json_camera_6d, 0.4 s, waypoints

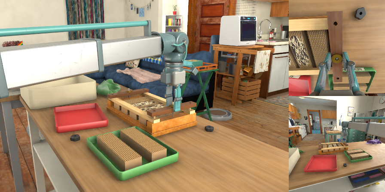R 104 36 922, 0 96 27, 55 22 -80, 29. Camera 1179, 0 -96 -27
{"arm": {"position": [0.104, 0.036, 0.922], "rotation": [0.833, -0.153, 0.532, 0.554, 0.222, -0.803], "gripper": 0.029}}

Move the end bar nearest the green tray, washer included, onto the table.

{"arm": {"position": [0.124, 0.003, 0.897], "rotation": [0.672, -0.196, 0.714, 0.741, 0.180, -0.647], "gripper": 0.024}}
